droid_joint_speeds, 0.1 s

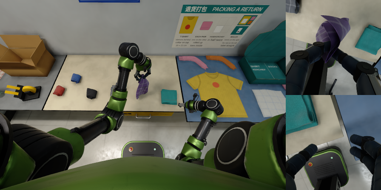R joints 33 -14 119 48 -102 78, 402 -311 890, 28 0 -96, -26 -96 -8, 55, tips 0 -36 145, 12 36 147, -12 36 147. L joints -19 24 107 34 -104 139, 544 -5 1067, 0 0 -100, 22 -98 0, 3, tips 0 3 146, 12 -7 148, -12 -29 146. Torso joints 678. Base. Head 0 62. Camera 97 -1 1665, 47 0 -88, 0 -100 0

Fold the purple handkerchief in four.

[0.00, 0.00, 0.00, 0.00, 0.00, 0.00, 0.56, 0.000, 0.000, 0.000, 0.000, 0.000, 0.000, 0.000, 0.000, 0.000, 0.00, 0.00, 0.00, 0.00, 0.00, 0.00, 1.00, 0.000, 0.000, 0.000, 0.000, 0.000, 0.000, 0.000, 0.000, 0.000, 0.000, 0.000, 0.000, 0.00, 0.00, 0.00]
